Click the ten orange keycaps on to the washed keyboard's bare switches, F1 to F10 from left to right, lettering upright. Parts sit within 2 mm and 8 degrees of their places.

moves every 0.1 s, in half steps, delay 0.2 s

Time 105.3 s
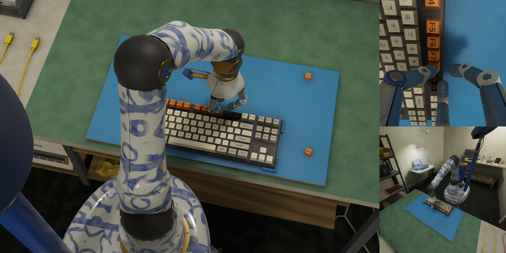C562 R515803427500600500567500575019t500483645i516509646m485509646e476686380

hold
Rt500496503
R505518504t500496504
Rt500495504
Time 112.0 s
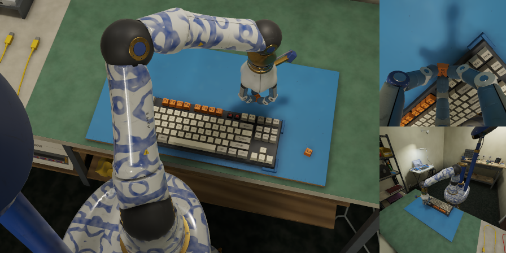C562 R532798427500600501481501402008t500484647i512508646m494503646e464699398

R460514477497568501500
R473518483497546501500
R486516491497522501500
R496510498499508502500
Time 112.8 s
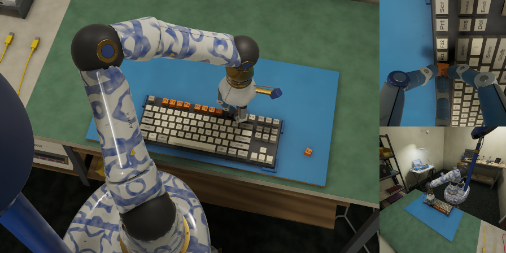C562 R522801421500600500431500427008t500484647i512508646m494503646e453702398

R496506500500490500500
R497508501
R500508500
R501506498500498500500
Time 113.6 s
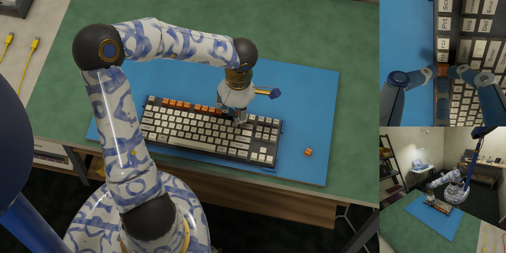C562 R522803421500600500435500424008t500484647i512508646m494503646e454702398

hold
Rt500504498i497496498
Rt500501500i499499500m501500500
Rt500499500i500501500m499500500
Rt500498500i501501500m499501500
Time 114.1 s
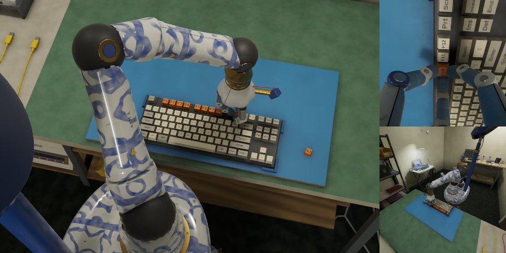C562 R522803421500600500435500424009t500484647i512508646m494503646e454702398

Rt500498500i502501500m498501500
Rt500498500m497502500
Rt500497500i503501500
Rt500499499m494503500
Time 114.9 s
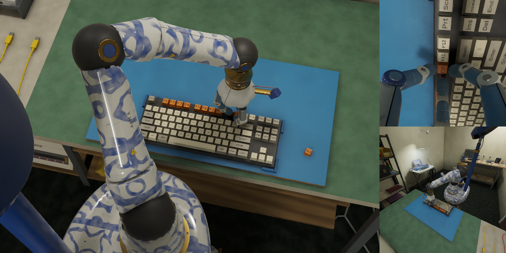C562 R522803421500600500435500424018t500481647i515510646m488507646e454702398

R500494500
R500490500i499500500m499501501
R501486498m498501501
R500486500i500499500
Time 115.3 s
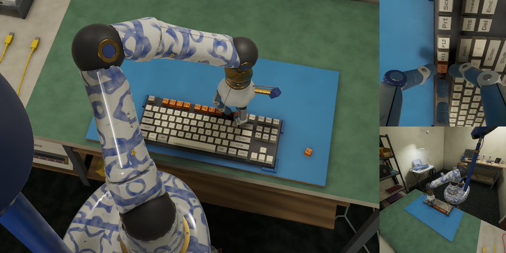C562 R522802421500600500435500424019t500481647i516510646m486508646e454701397

R500488500t500501499m499501500
hold
hold
hold
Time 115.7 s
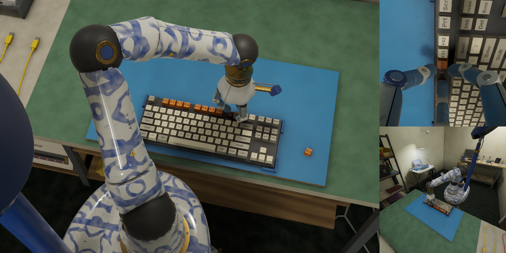C562 R522800421500600500435500424019t500482646i515509646m485509646e453700396

R504494497500494500500t500498500i502501500m498501500
R509490495500486500500
R523488489500464500500
R535488481500440500500
R547492475500422500500
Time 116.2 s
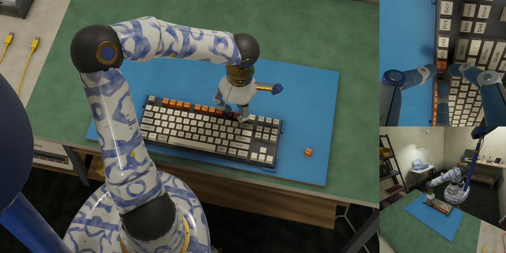C562 R524798420500600500447500415023t500480646i517510646m483510646e456698395

R553496472501412498500
R556500471503408499500
R556500469500406500500
R556498469500406500500
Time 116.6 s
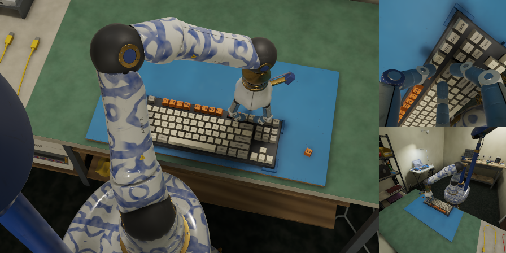C562 R534797415500600500500500400023t500480646i517510646m483510646e470693390

R556498471500406500500e554492483
R556498471501406498500e551494484
R556500471503406499500e551496482
R555500468502406501500
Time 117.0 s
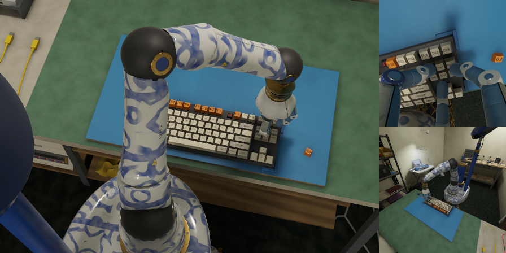C562 R546797408500600500567500425023t500480646i517510646m483510646e482691386

R555500468500406500500
R556506471501406498500
R553512472501408498500
R550522473500416500500
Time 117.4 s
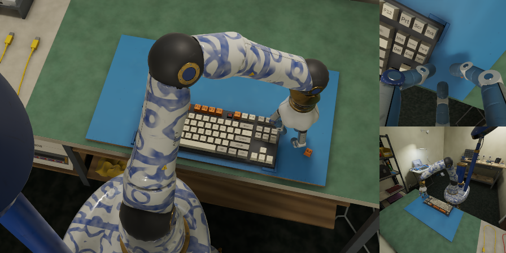C562 R558798401500600500599500488023t500480646i517510646m483510646e494691382

R541528477500430500500
R526524486501454498500
R512512493501478498500
R504506497500492500500
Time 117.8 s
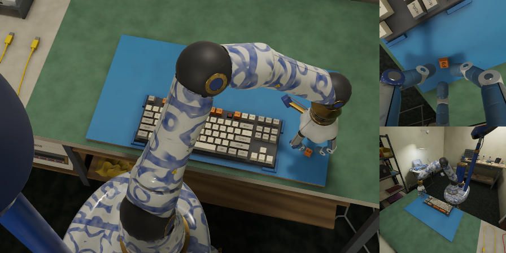C562 R569803395500600500589501545023t500480646i517510646m483510646e504694380

hold
hold
hold
R500512500
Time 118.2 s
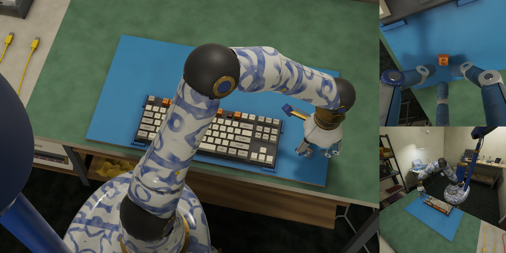C562 R569804395500600500586500551023t500480646i517510646m483510646e505694381

R499524502500498500500
R497526501
R497524501
R499518502
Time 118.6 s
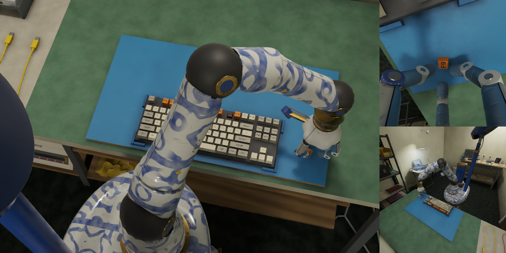C562 R569809395500600500586500551023t500480646i517510646m483510646e506696382

R500512500
hold
hold
hold
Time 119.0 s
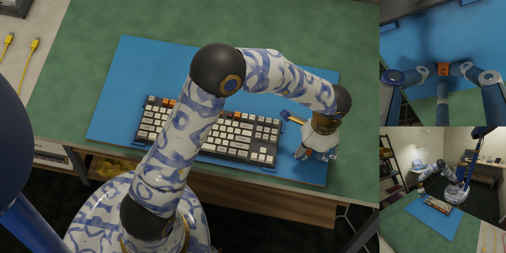C562 R569811395500600500586500551023t500480646i517510646m483510646e507697383

Rt500502500i498499500m502499500
Rt500504500i496498500m504498500
Rt500504500
Rt500504500i496498500m504498500
Rt500502500i496498500m504498500
Rt500499500i500500499m504498500
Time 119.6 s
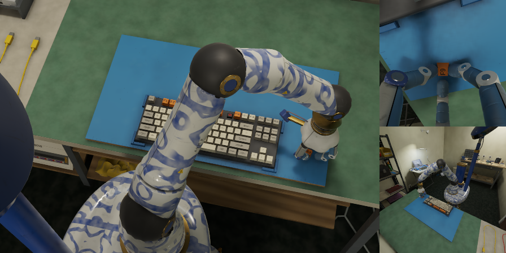C562 R569811395500600500586500551016t500484646i515509647m487508646e507697383

Ri500500499m504497500
Rm504497500
Rm504497500
Rm505497500
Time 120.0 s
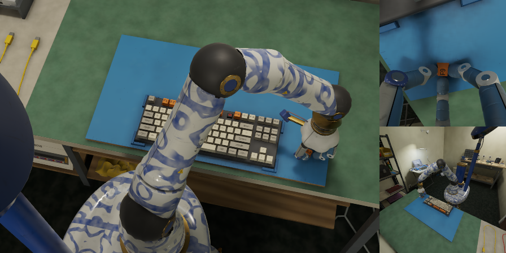C562 R569811395500600500586500551014t500483647i515509646m491505647e507697383

Rm503498499
R499502502t500504498i496497498m505497497
R499500502
R496494503500506500500t500504499
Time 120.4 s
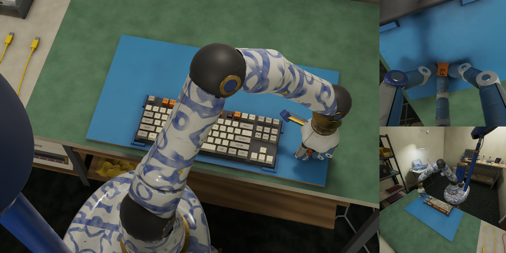C562 R569811395500600500586500551010t500483646i514508646m494503646e507697383

R489484506500516500500
R474468512500540500500m502499499
R459452521500564500500
R447448528500582500500
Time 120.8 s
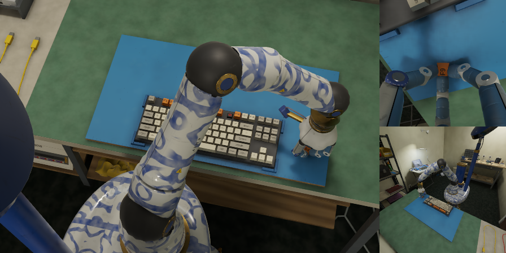C562 R566807397500600500593500537009t500484646i514508646m495503646e503695383

R442454530500594500500e430482509
R439470531499598502500
R438486533499598502500
R438496533497600501500
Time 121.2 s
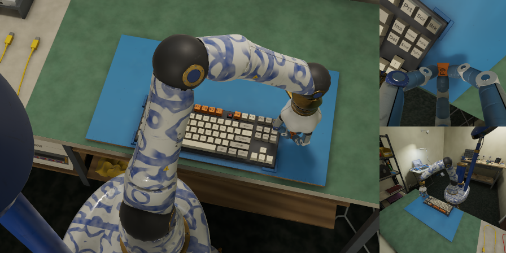C562 R554798403500600501595500470009t500484646i514508646m495503646e488690384

R439500531497598501500
R436502532500598500500
R439500531500600500500
R439500531499600502500e433518526
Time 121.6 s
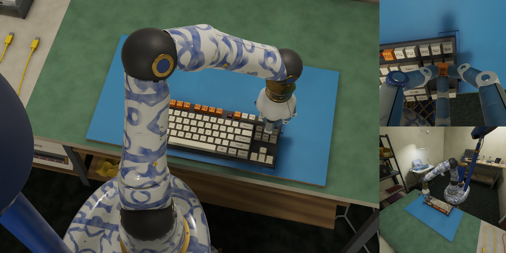C562 R540797411501600500549500413009t500484646i514508646m495503646e475691387

R439500531499598502500e428524526
R439502531500596500500
R442504530500594500500
R450510527499582502500
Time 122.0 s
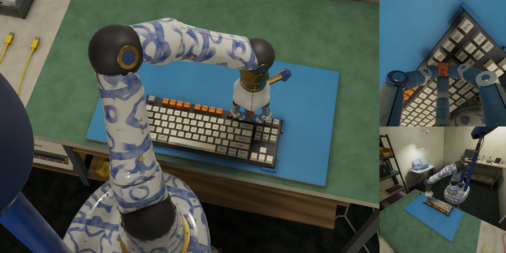C562 R526797418501600500475500403009t500484646i514508646m495503646e459695392

R459518521499564502500
R477518511500538500500
R491512505500516500500
hold
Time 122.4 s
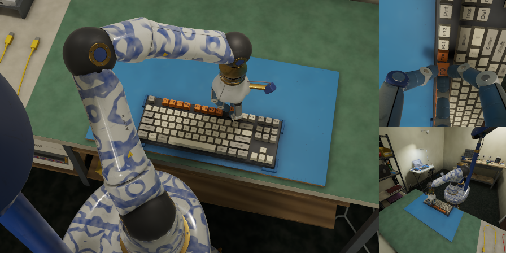C562 R517801423501600500432500427009t500484646i514508646m495503646e449701395

hold
Ri496498499m501499499
hold
R500502500
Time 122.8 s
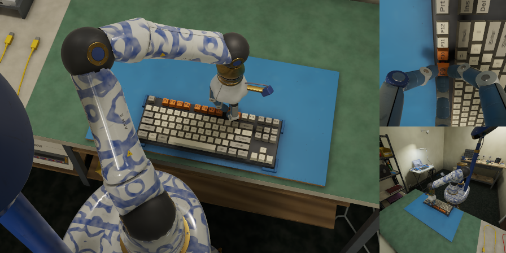C562 R517801423500600500431500427009t500484646i514508646m495503646e449702396

R498506499500498500500
R498510499500494500500
R498510499
R500508500
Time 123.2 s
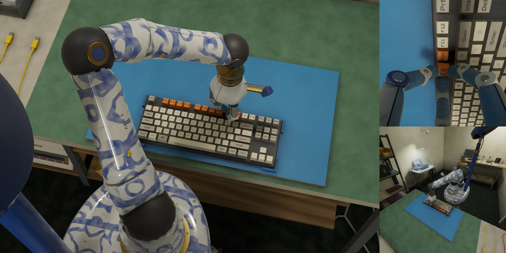C562 R517802423500600500433500426009t500485646i513509646m494503646e449702396

R500506500
hold
hold
hold
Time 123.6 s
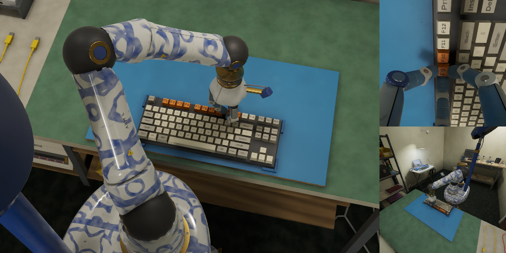C562 R517804423500600500433500425009t500485646i513509646m494503646e450702397

Rt500501499i498499499m501500499
Rt500499500i499500500m501500500
Ri501500500m499500500
Rt500498500i502501500m498501500
Rt500498500i503501500m498501500
Rt500498500m497502500
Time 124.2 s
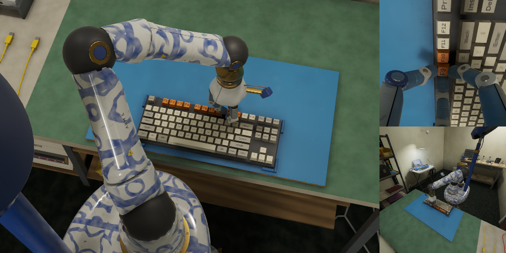C562 R517804423500600500433500425011t500483646i514509646m494503646e450702397

Rt500499500i502501500m498501500
Rt500501500i502501500
hold
R500496500
R500492500i502502501m499501501
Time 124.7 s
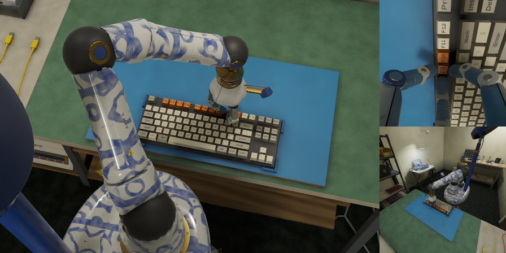C562 R517804423500600500433500425014t500482646i515510646m492505645e450702397

R500488500i500500501m496502501
R501486498i499499500m494504500
R501486498m494503500
R500490500
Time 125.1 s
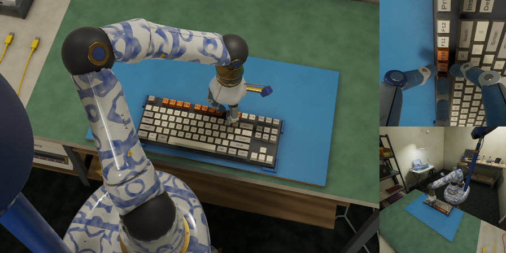C562 R517801422500600500433500425017t500483646i516511647m489506646e449701396

Rm498501501
Ri500499500
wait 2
R503498508
R504500515
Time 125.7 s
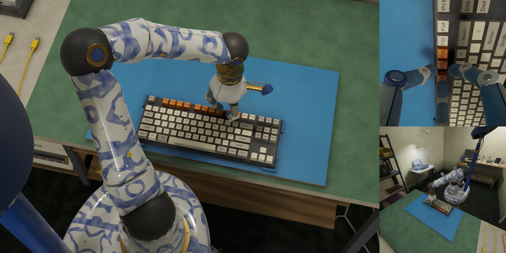C562 R517800422500600500433500425019t500482646i516509646m485509647e449701395

R502504519
R502508519
R504510511
R501514503
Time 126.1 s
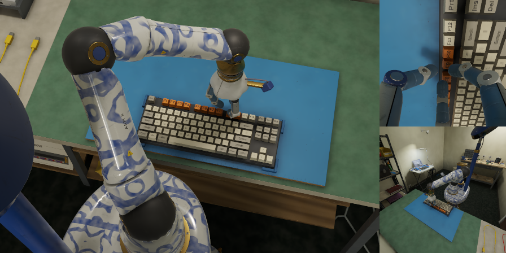C562 R517801426500600500433500425019t500482646i516509646m485509647e450703397

R501516498
R502516496
R500518496
R498520499i503501503
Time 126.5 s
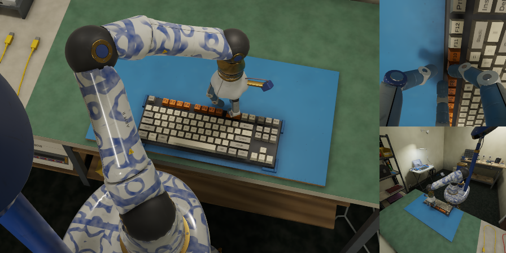C562 R518803426500600500433500425018t500482646i513508645m485509647e451704399

Ri505503505
R498516504i507504506m500502500
Ri508504507
Ri509505508
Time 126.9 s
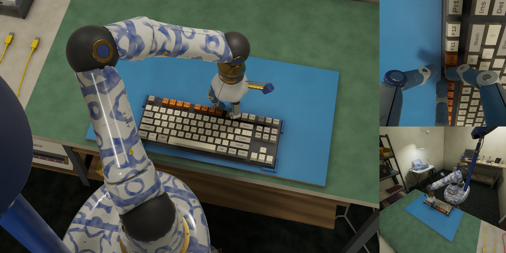C562 R518804425501600499433500426016t500482646i511507642m484508647e451704399

R496514503i510505509m501502500
R496500503i512506509
R498486504i513507509m501503500
R504482495i513507507m500501500
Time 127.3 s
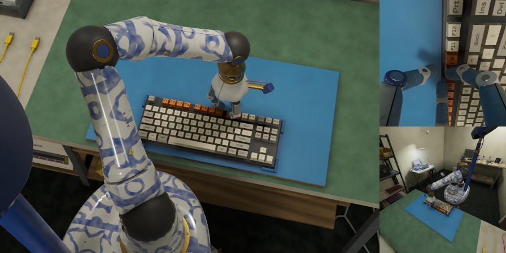C562 R518803426501600499433500425017t500482646i512506645m484509647e450704398

R509482485i509505503m500499500
R516488481i498499497
R517494482i493497495
R510498487i493496496
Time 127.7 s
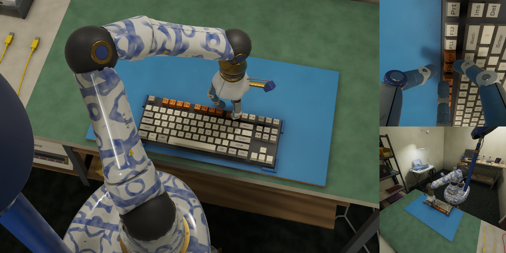C562 R519800424500600500433500425026t500482646i524513652m485510647e451701397

hold
R500500500i498499499
hold
Rt500502500i496498499m502499500
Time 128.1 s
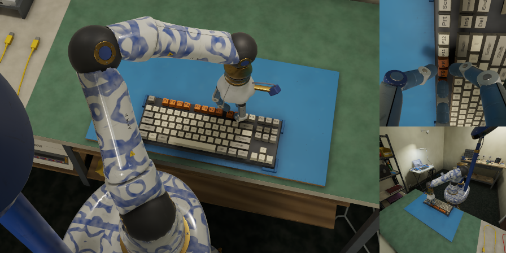C562 R521800422500600500433500425020t500482646i517509647m485509647e452701396

R505500498t500505500i495497500m504498500
R508500497
R510500498t500505500i496498500m504497500
R510502498t500505500i495497500m504497500
